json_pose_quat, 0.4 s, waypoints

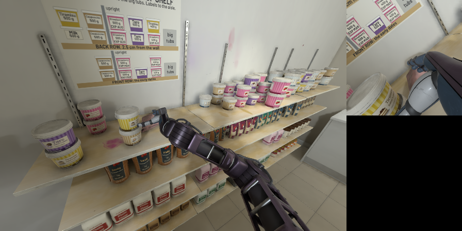R 567 11 1457, 49 85 -20, 87 -50 0, 81, tips 13 -20 98, 17 99 100, 3 99 100, -10 99 97, -24 96 79. Base. Head -11 28. Camera 134 -16 1688, 87 -17 -47, -19 -98 0
{"arm": {"position": [0.567, 0.011, 1.457], "rotation": [0.315, -0.672, -0.388, -0.547], "gripper": 0.081, "thumb": [0.013, -0.020, 0.098], "index": [0.017, 0.099, 0.100], "middle": [0.003, 0.099, 0.100], "ring": [-0.010, 0.099, 0.097], "little": [-0.024, 0.096, 0.079]}, "base": [0.000, 0.000, 0.000], "head": [-0.191, 0.488]}

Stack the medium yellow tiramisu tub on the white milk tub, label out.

{"arm": {"position": [0.576, 0.008, 1.453], "rotation": [0.317, -0.673, -0.387, -0.545], "thumb": [0.012, -0.020, 0.098], "index": [0.017, 0.100, 0.098], "middle": [0.003, 0.099, 0.101], "little": [-0.023, 0.096, 0.079]}, "base": [-0.002, 0.002, 0.000], "head": [-0.189, 0.488]}
